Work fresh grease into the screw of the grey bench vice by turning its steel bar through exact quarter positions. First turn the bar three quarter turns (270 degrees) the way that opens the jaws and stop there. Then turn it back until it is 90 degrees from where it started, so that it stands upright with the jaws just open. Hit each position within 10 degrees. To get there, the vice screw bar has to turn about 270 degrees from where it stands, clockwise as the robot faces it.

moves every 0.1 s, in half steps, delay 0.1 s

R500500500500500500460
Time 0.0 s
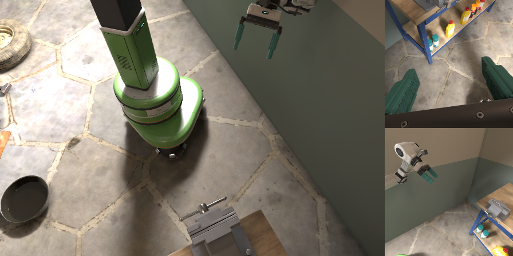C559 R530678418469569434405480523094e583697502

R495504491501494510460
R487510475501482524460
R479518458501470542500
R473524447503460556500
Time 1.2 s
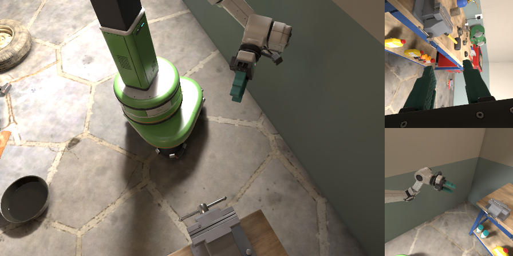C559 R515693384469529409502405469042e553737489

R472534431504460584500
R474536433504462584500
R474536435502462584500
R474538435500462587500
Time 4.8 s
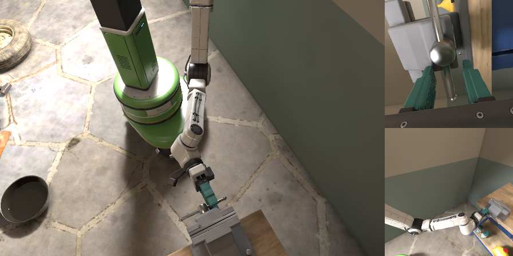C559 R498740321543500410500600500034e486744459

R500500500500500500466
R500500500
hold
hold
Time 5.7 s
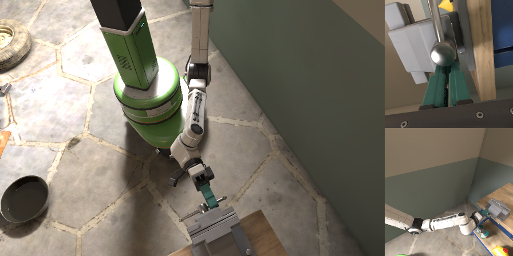C559 R498739320543500410514599507010e487744458

R492476497535500425500
R485474496542500412500
R479476492545500404500
R475480489546502400500
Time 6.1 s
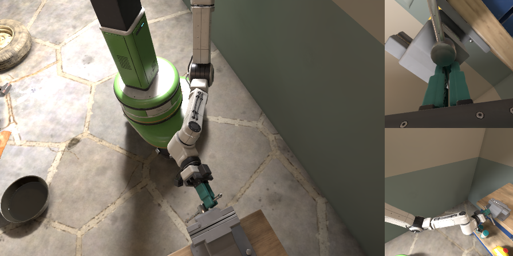C559 R495734319543500410568566533010e489742456

R470484487546502400500
R468492488547502402500
R468498486547502402500
R468506486547500402500
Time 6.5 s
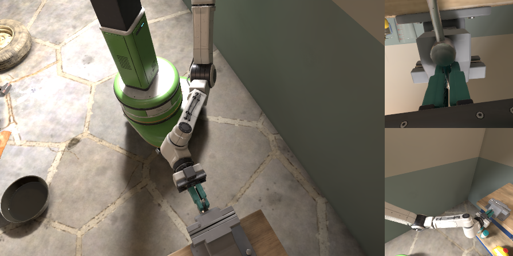C559 R489732317543500410590488543010e491738451

R468512486547500402500
R470518487549502402500
R475524489549502402500
R481528492549502402500
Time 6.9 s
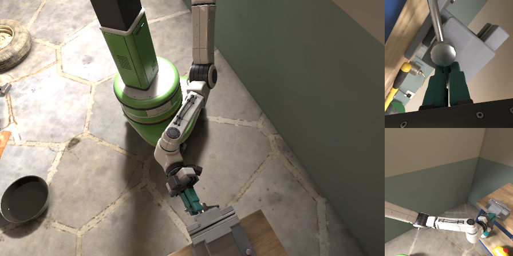C559 R484735314543500410552419526010e491734447

R485532494549500402500
R492534497547500404500
R498534500547500404500
R504534503549500402500
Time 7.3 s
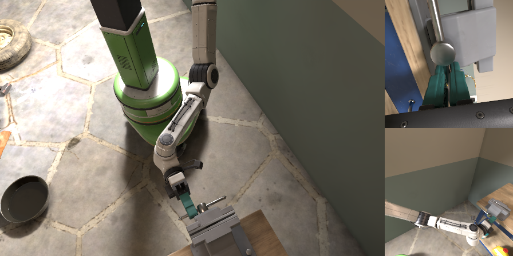C559 R482742314543499410481402492010e492731444

R511532507549500402500
R515528508549500402500
R519524510547500404500
R522518512544502412500
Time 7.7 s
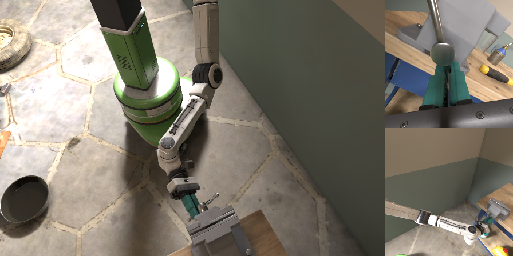C559 R486748316544499410423449463010e496731445

R519512510537502425500
R515508508529500442500
R511504505521500459500
R504504503512500478500
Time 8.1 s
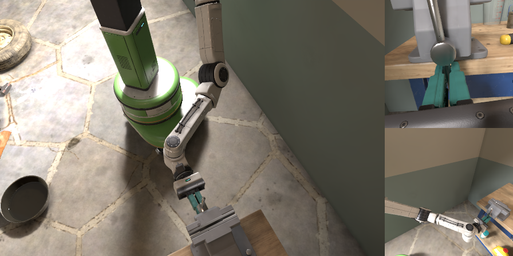C559 R489749318543500410410497457010e502732446

hold
hold
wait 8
R494502497492500519500
R487502493482500538500
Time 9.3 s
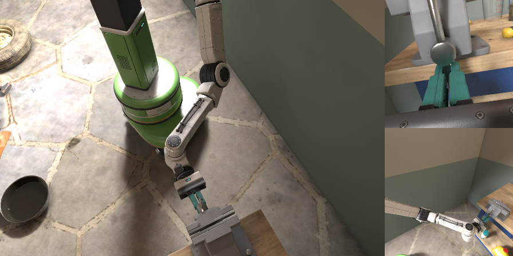C559 R490749318543500410410499457010e501732446

R481498492474500555500
R478496488468502568500
R476490489461502581500
R476484489458500590500
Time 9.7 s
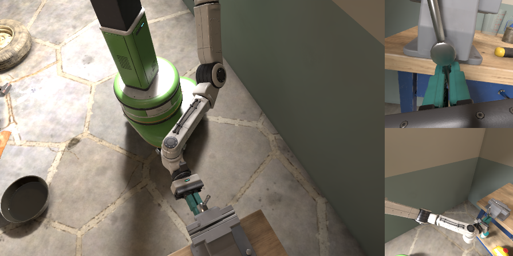C559 R486748316543499410420453462010e496731445

R478480488457500592500
R483476490457502592500
R487472493457502592500
R491470495455500594500
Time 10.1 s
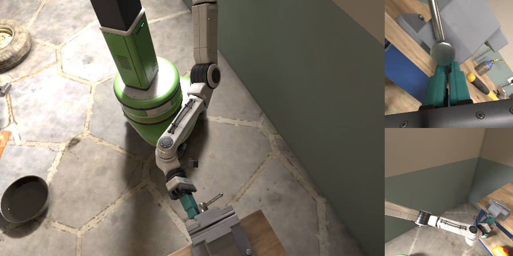C559 R482743314543500410469406485010e492731444

R498470498455500594500
R502470500455500594500
R508472503455502594500
R513474507455502594500
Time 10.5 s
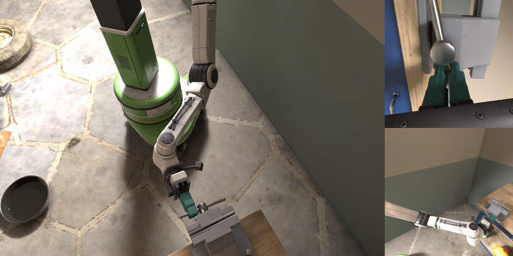C559 R483737314544500410535408517010e491733446

R517478508455500594500
R521482510455500594500
R521488510460500585500
R519492510465500575500
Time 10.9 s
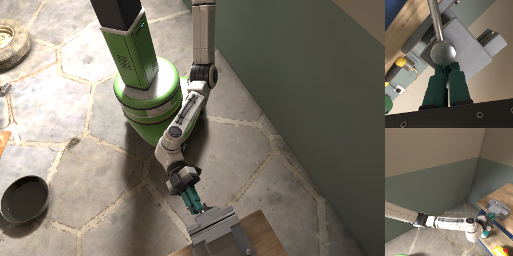C559 R487732316543500410582459539010e491737450

R515496506473500558500
R511498505481500541500
R504500503488500522500
hold
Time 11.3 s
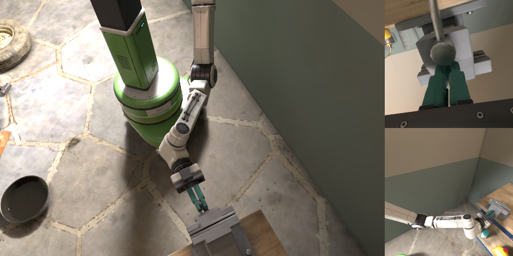C559 R490731317543500410590497543010e491738451

hold
R498500500498500502511
hold
hold
hold
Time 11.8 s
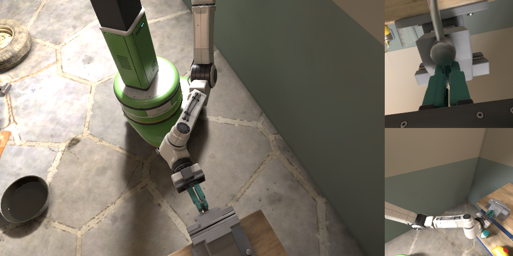C559 R490732317543500410590499543015e491738451

hold
hold
R500498502500500502540
R494498515500500502540
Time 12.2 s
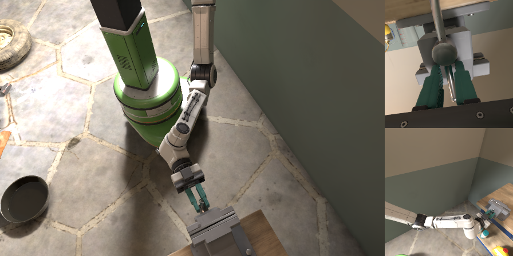C559 R490732317543500410590500543030e491738452

R484500534500500500540
R472500556500502500540
R468500570500500500540
R465498577498500500538
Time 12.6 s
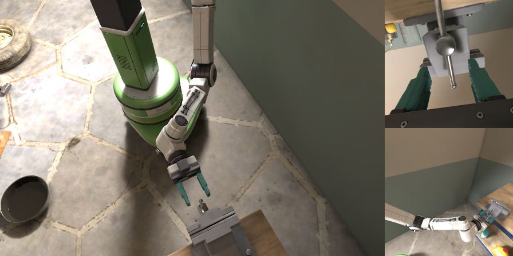C559 R485732328543501410590500543066e491745460

R465498575
R471498560
R479500543
R489500524
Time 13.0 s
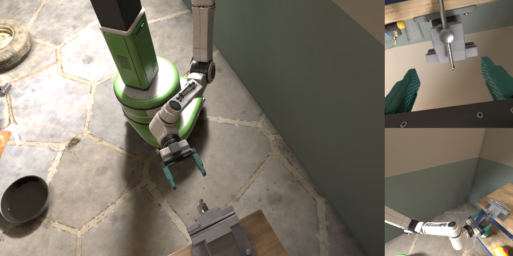C559 R478732341542500409591500542094e489752470

hold
hold
hold
hold
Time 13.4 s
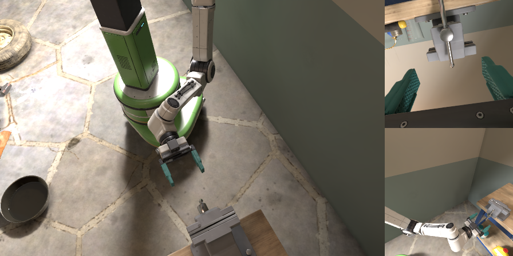C559 R478732342543500410590500543094e489752470

hold
hold
hold
hold
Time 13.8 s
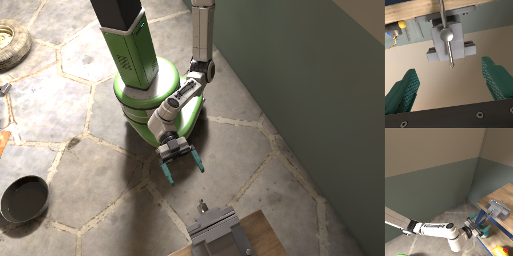C559 R478732342543500410590500543094e489752470

hold
hold
hold
hold
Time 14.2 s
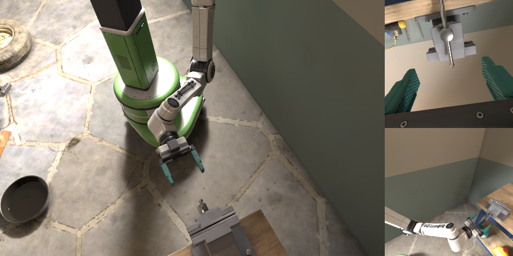C559 R478732342543500410590500543094e489752470

done
